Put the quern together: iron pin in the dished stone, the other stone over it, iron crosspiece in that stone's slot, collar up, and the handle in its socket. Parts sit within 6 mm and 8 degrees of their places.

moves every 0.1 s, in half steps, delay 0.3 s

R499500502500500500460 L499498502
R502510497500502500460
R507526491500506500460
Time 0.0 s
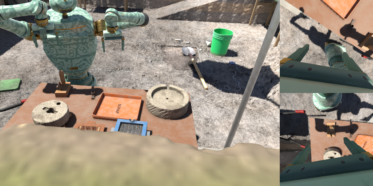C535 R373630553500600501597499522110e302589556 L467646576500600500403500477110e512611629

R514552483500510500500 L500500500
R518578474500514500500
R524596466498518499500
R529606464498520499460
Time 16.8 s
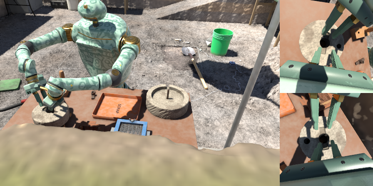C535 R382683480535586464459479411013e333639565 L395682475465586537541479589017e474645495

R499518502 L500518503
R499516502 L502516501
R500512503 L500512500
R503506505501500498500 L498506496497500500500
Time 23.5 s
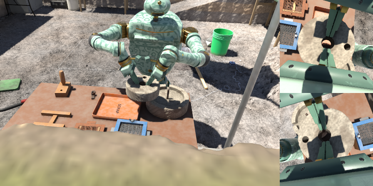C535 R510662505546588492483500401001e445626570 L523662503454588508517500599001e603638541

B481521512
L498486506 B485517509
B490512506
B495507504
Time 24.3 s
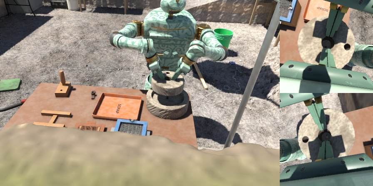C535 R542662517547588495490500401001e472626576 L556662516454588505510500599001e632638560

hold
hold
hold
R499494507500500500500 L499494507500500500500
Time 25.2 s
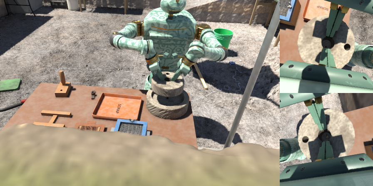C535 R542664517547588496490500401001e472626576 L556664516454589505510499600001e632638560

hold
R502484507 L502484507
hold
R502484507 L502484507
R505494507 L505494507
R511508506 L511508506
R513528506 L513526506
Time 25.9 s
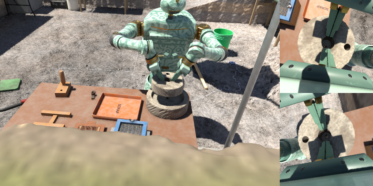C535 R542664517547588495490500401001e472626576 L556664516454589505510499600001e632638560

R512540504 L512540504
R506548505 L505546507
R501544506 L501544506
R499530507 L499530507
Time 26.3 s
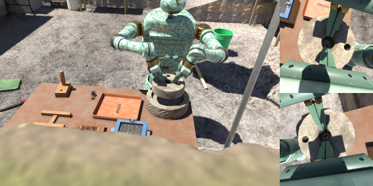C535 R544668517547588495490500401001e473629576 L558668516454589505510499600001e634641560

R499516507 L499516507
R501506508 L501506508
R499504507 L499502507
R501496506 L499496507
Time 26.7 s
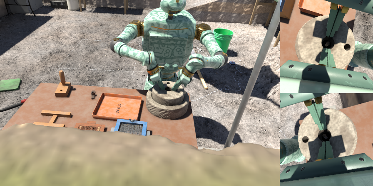C535 R544681517547588495490500401001e473636576 L558681515454589505510499600001e635649562

hold
hold
hold
R501496506497500500505 L501496506499502502505
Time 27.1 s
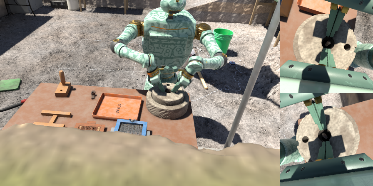C535 R544683517547588495489500401001e473637576 L559683516454589505509499600001e635651562

hold
L501498506
R501498506500500500500
hold
hold
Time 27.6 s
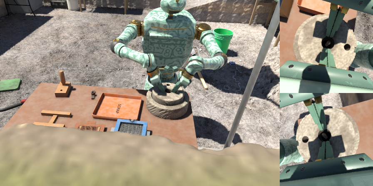C535 R544683517547588495489500401001e473637576 L558683516454589505510500600001e635651562

R499490507 L501492506500500500500
R501484508 L499484507
R501474508 L501476506501500498500
R501470508 L502472507
R499478507 L503480505500500500500
hold
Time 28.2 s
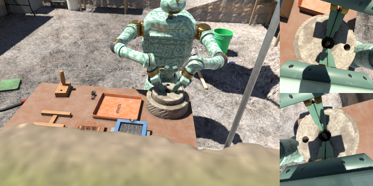C535 R545683517546588495489500401001e473637576 L558682516454589504509500600001e635650562

hold
hold
hold
hold
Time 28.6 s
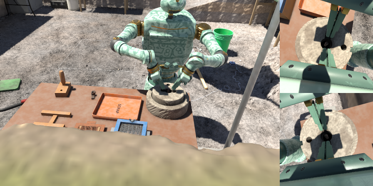C535 R545679518547588494489499401002e473635576 L558679517454589505510500600002e635648562

hold
L500496503
hold
hold
hold
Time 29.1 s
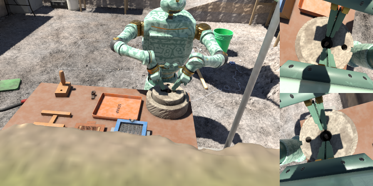C535 R545679518547588495489500401002e473635576 L559679516454589505510500600002e635648561

R487482507500500500540 L513482506500500500518
R470468512500500500540 L529466508
R448462515499500502540 L553454514499500494500
R426468516501500506520 L572454521497500488500
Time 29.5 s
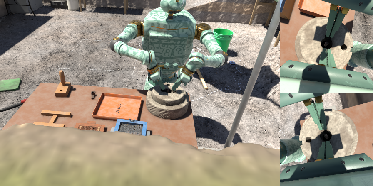C535 R544679518547588495489500401002e473635576 L559679517454589505510499600002e635648561

R401486519501498511500 L592458535497500478500
R385504523500498516500 L607466549498500468500
R375514526502498517500 L613470557497500462500
R372514526502498517500 L612470555498500460500
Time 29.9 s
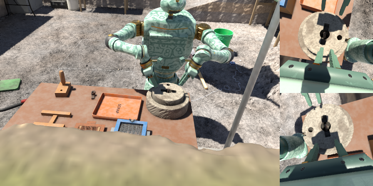C535 R531672521544590495489499401051e465631580 L571670520460591503509501600020e644643563

R372516526502498520500 L604472552500500464500
R372516526502498520500 L594474546499500469500
R372516523501498518500 L571480536499500476500
R372514523501498518500 L545486523501500483500
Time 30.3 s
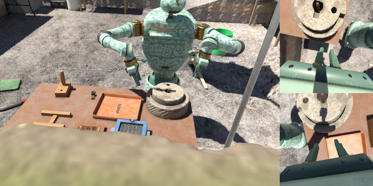C535 R505675526533594496491499400051e451629589 L595663530484599500509501600020e659632568

R371514525502498520500 L521494512
R371516525502498520500
R372516523501498518500 L502498501
R373514525502498517500
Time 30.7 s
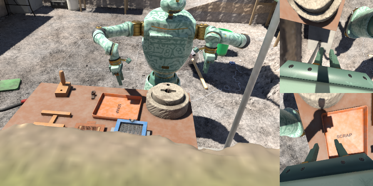C535 R478679532521598497493499400051e441627599 L608659536499600499510501600020e667624574

R382512524502498517500
R394512521502498517500
R419508515502498514500
R447504509501500508500
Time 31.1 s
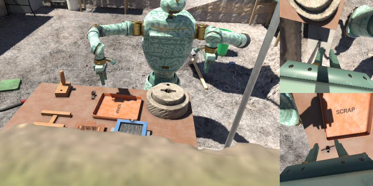C535 R451682537508600499494499400051e435626609 L608659536500600500510500600020e668623574

R476500504499500504500
R493500502
hold
hold
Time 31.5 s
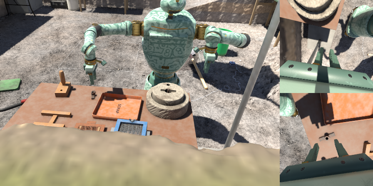C535 R436684540501600500495500400051e432626613 L608659536500600500510500600020e668623574

hold
R494516501
R489538501
R486558502502500501500
R486570502
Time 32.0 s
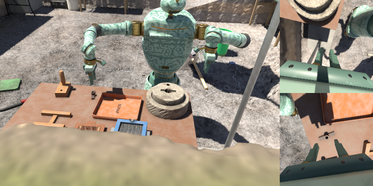C535 R435684540500600499495499400051e432626613 L608659536500600500510500600020e668623574

R492572501
R497568500
R501554498
R501536498
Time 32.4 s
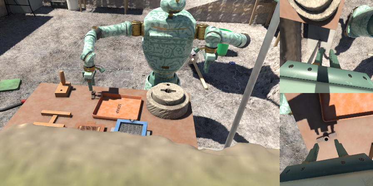C535 R432697541500600501495501400051e432631612 L608659536500600500510500600020e668623574

R502516501
R500504503
hold
hold
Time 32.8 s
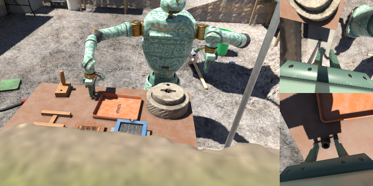C535 R432708540500600501495500400051e433636611 L608659536500600500510500600020e668623574

R499500502500500500460
R499500502500500500460
R500500500500500500460
R500500500500500500476
hold
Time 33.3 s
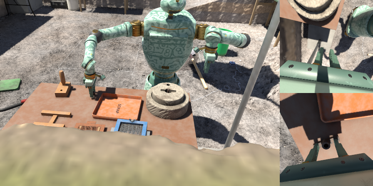C535 R432708541500600500495500400034e433636611 L608659536500600500510500600020e668623574

hold
R502488501
R502468501
R507438501499508502500
R516408500500524500500
R531396496500534500500
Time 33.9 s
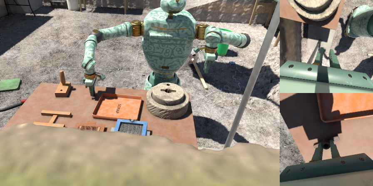C535 R432707541500600501495501400023e433636611 L608659536500600500510500600020e668623574

R548400494501538498500
R574422490501540498500
R602450484500540500500
R619472479500542500500
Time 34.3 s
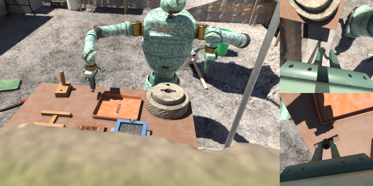C535 R436691540499600500481500402023e432629612 L608659536500600500510500600020e668623574

R625484477500544500500
R625486477501544498500
R625488477498544499500
R627488478498544499500
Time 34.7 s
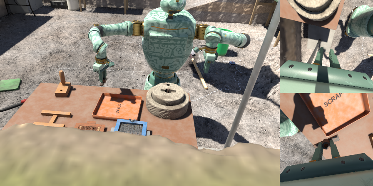C535 R455679536499600500453500412023e437625606 L608659536500600500510500600020e668623574

R627488478498546499500
R627488478501548498500
R625488477501552498500
R625486477498554499500
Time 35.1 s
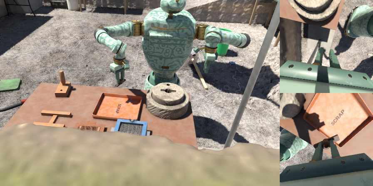C535 R482677530499600500427499432023e447625593 L608659536500600500510500600020e667623574

R627488478497554500500
R627488478498554499500
R627488475498554499500
R621488476498552499500
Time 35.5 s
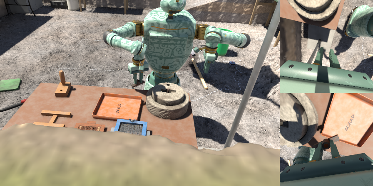C535 R510674525500600501407500464023e464625580 L608659536500600500510500600020e667623574

R613488480498550499500
R592490484498540499500
R563492488498528499500
R533494493497516500500
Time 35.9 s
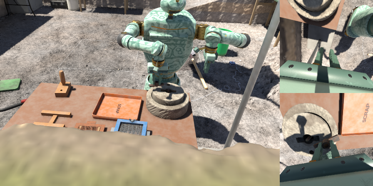C535 R537672519500600501400500503023e488625572 L608659536500600500510500600020e667623574

R511496496
R501498498500502500500
hold
hold
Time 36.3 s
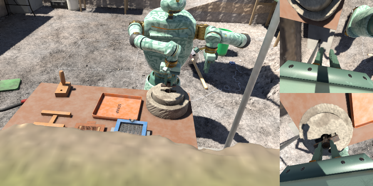C535 R551671517501600500403500524023e504624571 L608659536500600500510500600020e668623574

hold
R500510503500508497500
R501522506501514496500
R500528503
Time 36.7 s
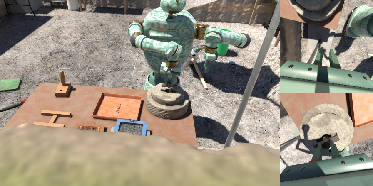C535 R552671516500600500403500526023e505624571 L608659536500600500510500600020e668623574

R500524503500504500500
R500522503500502500500
R499520502
R500520500
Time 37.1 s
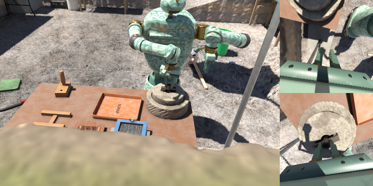C535 R552676517502600501405502532023e503627571 L608659536500600500510500600020e668623574

R500518500
R500510500
hold
hold
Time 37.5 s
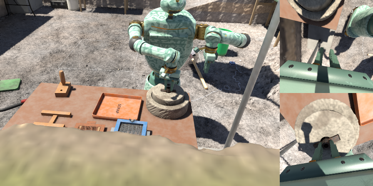C535 R552681517502600501405502532023e503630570 L608659536500600500510500600020e668623574

R500500500500500500534
hold
R499500502
hold
R499498502 L502500501
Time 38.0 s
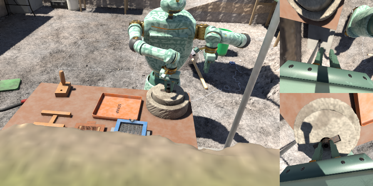C535 R552682517502600501405502532031e503631570 L608659536500600500510500600020e668623574

R498482503 L516498500
R492466504500498500500 L531498496
R475464509499494502500 L549498496
R450476514500488503500 L561498494
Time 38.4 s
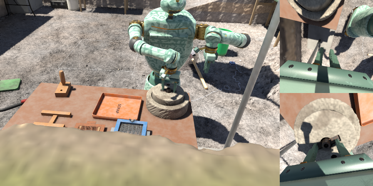C535 R552682517502600501405502532057e503631570 L608659536500600500510500600020e668623574

R420486521502478504500 L552498493
R396492525503470502500 L537498496
R382496529503468502500 L517498498
R378496531503466505500e397496531 L506498499
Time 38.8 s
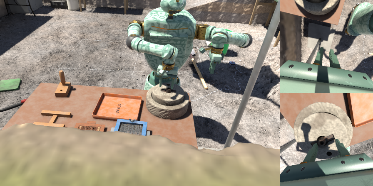C535 R546676518501600501404501528057e497627571 L618659535500600500510500600020e673624579

R378496531505466507500
R377496530503466505500
R375496529503466505500
R377496530505464504500
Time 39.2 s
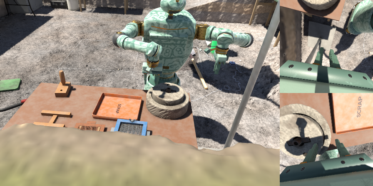C535 R523675524498600502400498505057e475625576 L623659534500600500510500600020e675625581

R377496530505464504500
R377496530503466505500
R377494530503466505500
R377494530503466505500
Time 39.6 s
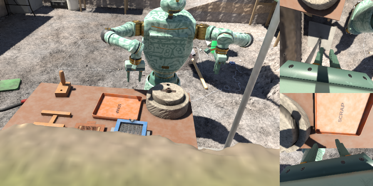C535 R497674530494600503402495480057e456623586 L623659534500600500510500600020e675625581

R378496528505466507500
R378496528506466505500
R378494528508468503500
R377494530506468505500
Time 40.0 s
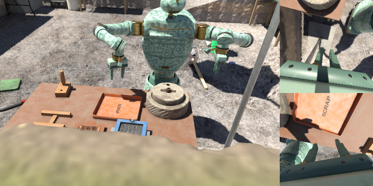C535 R470673537490599504411493455057e442620599 L623659534500600500510500600020e675625581

R377496530506466505500
R378496528506466505500
R378496528506466505500
R378494528506466505500
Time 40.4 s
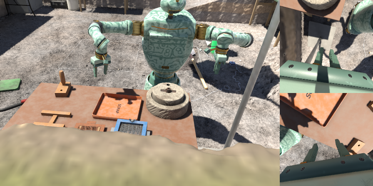C535 R444673543486599505425493435057e434619611 L623659534500600500510500600020e675625581

R376494527506466505500
R379494527508468506500
R386494525506470505500
R399496522503472505500
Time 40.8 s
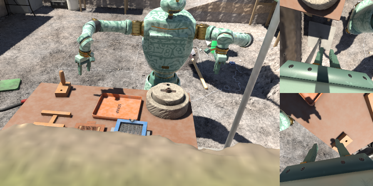C535 R418672550483598507444496417057e430619619 L623659534500600500510500600020e675625581

R425496517503478505500
R451496510502486504500
R478496503
hold
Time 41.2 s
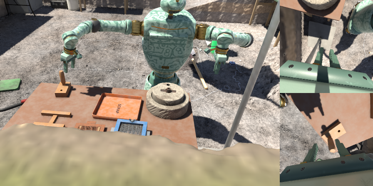C535 R394671556479598507464499407057e430620621 L623659534500600500510500600020e675625581

R500498500502500501500
hold
hold
hold
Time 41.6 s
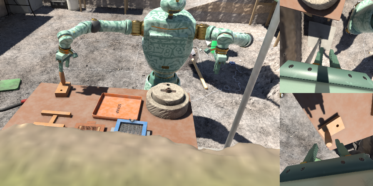C535 R388671557477597507470499405057e430620620 L623659534500600500510500600020e675625581

R491514498
R481532498
R477552500
R480562502
